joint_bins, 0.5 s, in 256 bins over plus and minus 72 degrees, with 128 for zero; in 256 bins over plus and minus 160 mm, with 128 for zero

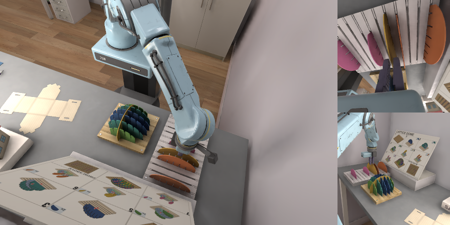R joints -38 61 15 61 -34 70 124, 534 472 882, 0 0 -100, 100 0 0, 8. Torso joints 531. Camera 779 448 1447, -56 -10 -82, -33 94 11

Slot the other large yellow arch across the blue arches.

128 129 128 128 128 127 128 0 128
